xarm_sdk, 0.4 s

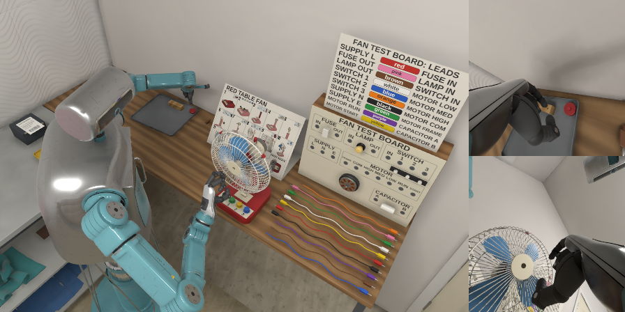R 435 -40 266, 86 51 1, -18 29 94, 30, tips 16 16 107, 16 78 108, 6 44 74. L 391 664 102, 0 0 -100, 10 -99 0, 11, tips 18 -28 106, 18 -65 108, 6 -43 74. Base. Camera 236 -894 1281, 18 68 -71, 97 -23 2
right.set_servo_cartesian([435.5, -39.8, 266.5, 89.5, 20.1, 120.2])
right.set_gripper_position(263)
right.move_thumb(15.6, 15.9, 106.9)
right.move_index(16.0, 77.7, 107.7)
right.move_middle(6.4, 43.7, 74.1)
left.set_servo_cartesian([390.8, 664.3, 102.3, 180.0, 0.2, 6.0])
left.set_gripper_position(98)
left.move_thumb(17.5, -28.3, 106.4)
left.move_index(17.8, -65.2, 107.9)
left.move_middle(6.4, -43.4, 74.1)
base.move(0.0, 0.0, 0.0)

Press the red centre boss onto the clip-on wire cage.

right.set_servo_cartesian([436.0, -39.2, 266.1, 89.5, 20.1, 120.2])
right.set_gripper_position(266)
right.move_thumb(15.7, 15.7, 106.9)
right.move_index(16.2, 77.7, 107.7)
right.move_middle(6.4, 43.7, 74.2)
left.set_servo_cartesian([407.0, 692.6, 43.7, 180.0, -0.1, 6.8])
left.set_gripper_position(100)
left.move_thumb(17.2, -28.4, 106.4)
left.move_index(17.6, -65.3, 108.1)
left.move_middle(6.4, -43.4, 74.5)
base.move(0.1, 0.2, 0.0)
